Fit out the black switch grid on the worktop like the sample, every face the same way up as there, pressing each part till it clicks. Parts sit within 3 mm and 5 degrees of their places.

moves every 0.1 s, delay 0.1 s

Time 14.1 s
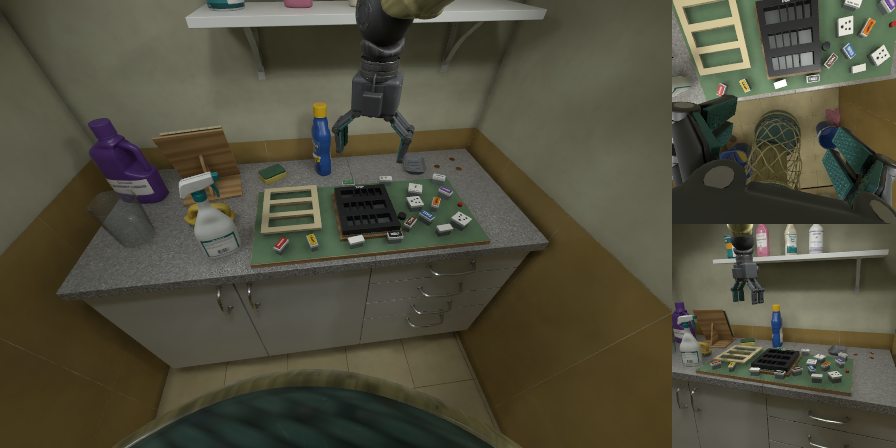C546 R519576375501600501595500469112e573465280 E518545

hold
B502500504
B506500515
B511500530
R498501502 B516501544
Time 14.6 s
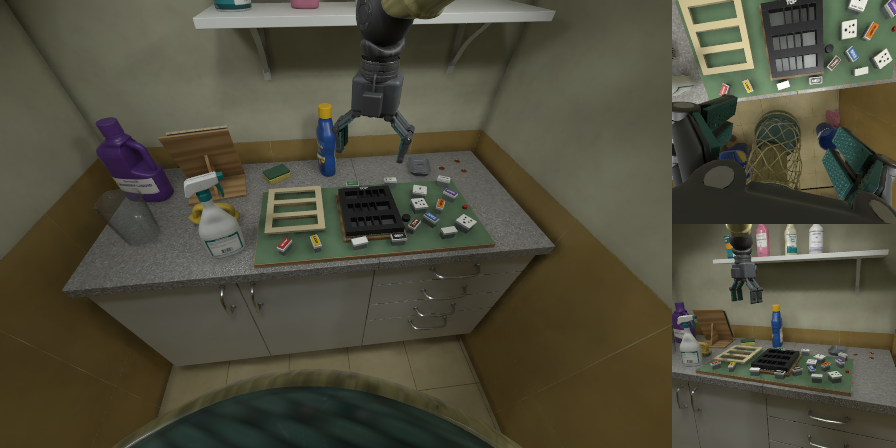C546 R519575375500600501595500469112e573465279 E518545

B520501556
B524501564
R499500500 B526502570
R499500501 B527502573
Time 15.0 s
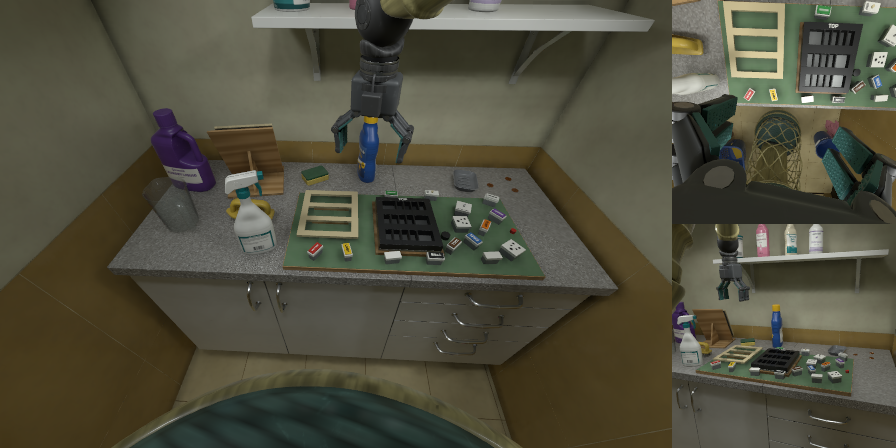C546 R519575375500600501595500469112e574465276 E518545

B527502571
B525502566
B522501558
B518501547
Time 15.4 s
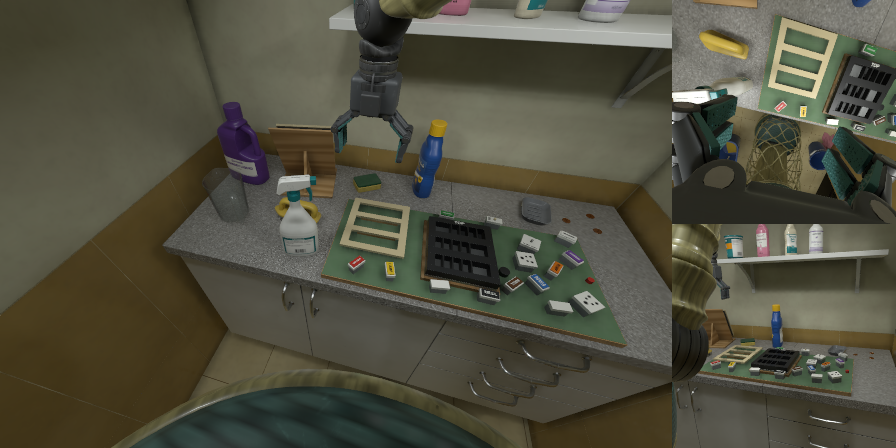C546 R518576375501600500595500469112e574465277 E518545

B514501536
R501500499 B508500521
hold
R502499497
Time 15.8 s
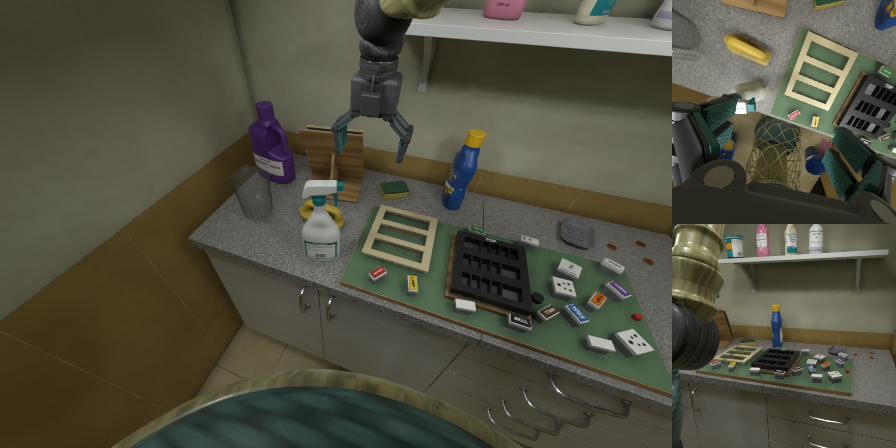C546 R519576375501600500595499469112e573465279 E518545

hold
hold
hold
hold
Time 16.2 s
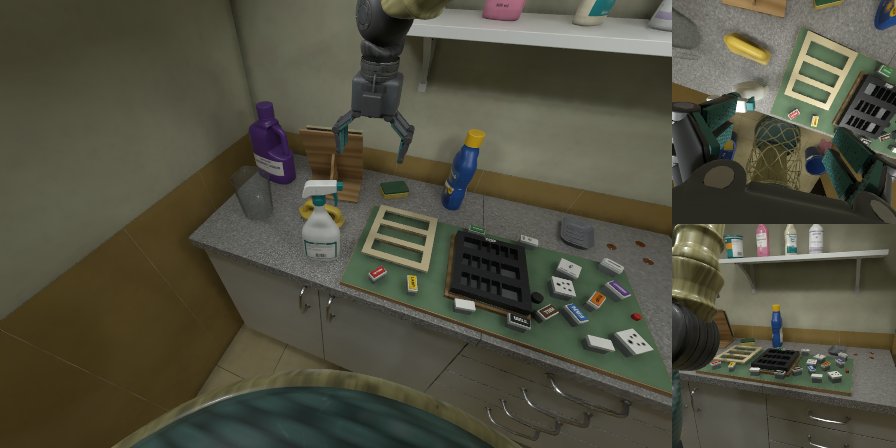C546 R519576375501600501595500469112e573465279 E518545

hold
hold
hold
E499500
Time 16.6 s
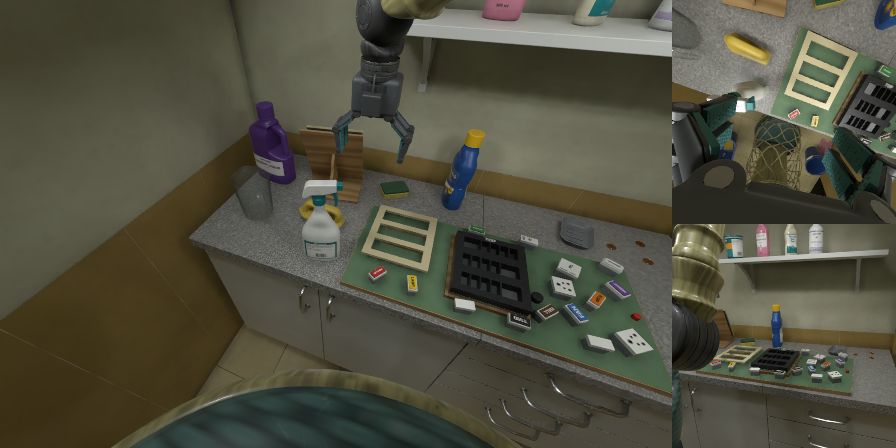C546 R519576375500600501595500469112e573465280 E518545

E486497
E458490
E425483
E400477
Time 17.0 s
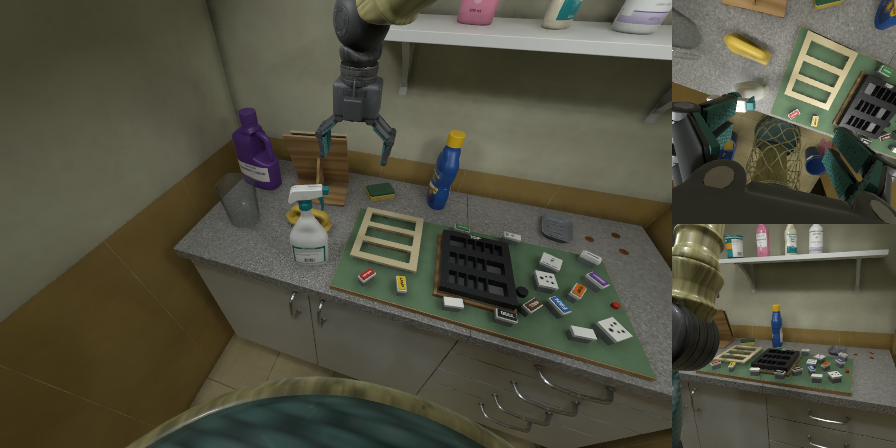C545 R505576376500600501598500478112e568466286 E512544

E395476
E410480
E442487
hold
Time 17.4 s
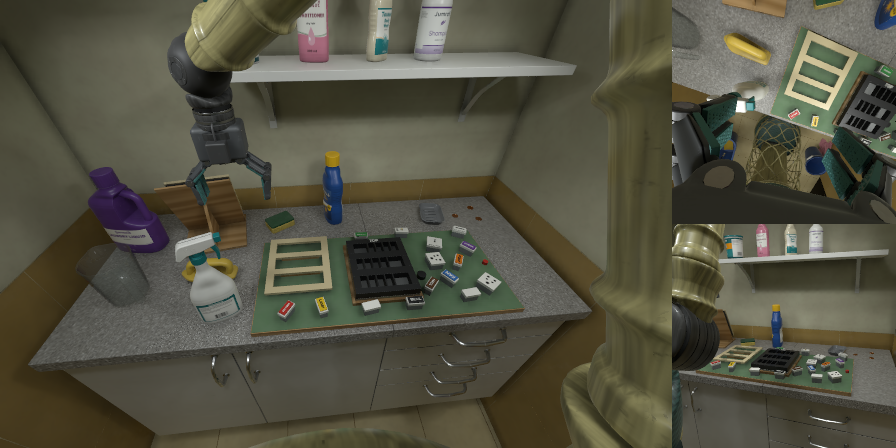C539 R444578365500600501598500519112e538468308 E488539

hold
hold
hold
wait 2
R482499514503484501460
